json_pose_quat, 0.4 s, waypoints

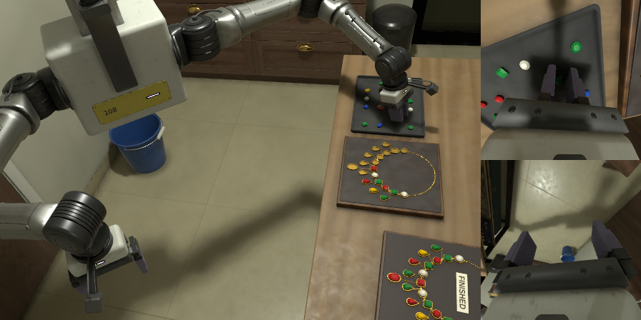R 603 -151 1054, 0 0 -100, 0 -100 0, 94. L 335 715 826, 24 11 -96, 41 -91 0, 20. Camera 1068 -1 1742, -65 18 -74, 40 91 -13
{"right": {"position": [0.603, -0.151, 1.054], "rotation": [0.000, 1.000, 0.000, 0.000], "gripper": 0.094}, "left": {"position": [0.335, 0.715, 0.826], "rotation": [0.026, -0.969, -0.208, -0.130], "gripper": 0.020}}

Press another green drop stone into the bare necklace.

{"left": {"position": [0.335, 0.715, 0.825], "rotation": [0.027, -0.969, -0.208, -0.130], "gripper": 0.000}}
